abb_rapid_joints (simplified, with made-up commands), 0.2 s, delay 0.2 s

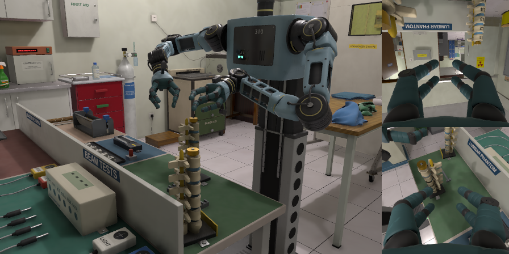R joints 45 82 -60 131 95 -40 63, 412 -158 270, 29 65 -70, 91 -42 -1, 44, tips 18 -30 131, 19 30 131, -19 30 131, -19 -30 131. L joints 31 24 -79 129 -42 -103 -18, 436 56 300, 96 14 -25, -14 99 4, 24, tips 19 20 131, 19 -20 131, -19 -20 131, -19 20 131. Torso joints 817. Base. Camera 1064 781 484, -61 -74 -26, -77 64 0
T_ROB_R: MoveAbsJ [44.5,82.3,-59.6,130.9,95.4,-40.3,62.9], v10, fine, tool0;
T_ROB_R: g_MoveTo 44.1;
T_ROB_R: Set_thumb [18.3,-29.9,131.0];
T_ROB_R: Set_index [18.6,30.4,131.1];
T_ROB_R: Set_middle [-18.6,30.1,130.8];
T_ROB_R: Set_ring [-18.6,-30.1,131.0];
T_ROB_L: MoveAbsJ [30.5,24.1,-78.8,129.2,-42.5,-102.5,-17.9], v10, fine, tool0;
T_ROB_L: g_MoveTo 23.6;
T_ROB_L: Set_thumb [18.7,20.1,131.0];
T_ROB_L: Set_index [18.6,-19.7,131.0];
T_ROB_L: Set_middle [-18.6,-20.1,131.0];
T_ROB_L: Set_ring [-18.6,19.9,130.9];
Set_torso [817.1];
Set_base [0.0,0.0,0.0];

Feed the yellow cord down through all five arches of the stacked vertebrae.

T_ROB_R: g_MoveTo 44.3;
T_ROB_R: Set_thumb [18.4,-29.9,131.1];
T_ROB_R: Set_index [18.6,30.5,131.1];
T_ROB_R: Set_middle [-18.6,30.5,130.8];
T_ROB_R: Set_ring [-18.6,-30.3,131.0];
T_ROB_L: MoveAbsJ [25.3,25.1,-64.7,133.2,-32.9,-107.0,-27.7], v300, fine, tool0;
T_ROB_L: g_MoveTo 23.8;
T_ROB_L: Set_thumb [18.7,20.5,131.0];
T_ROB_L: Set_index [18.6,-19.6,130.9];
T_ROB_L: Set_middle [-18.6,-20.2,131.0];
T_ROB_L: Set_ring [-18.6,20.5,130.9];
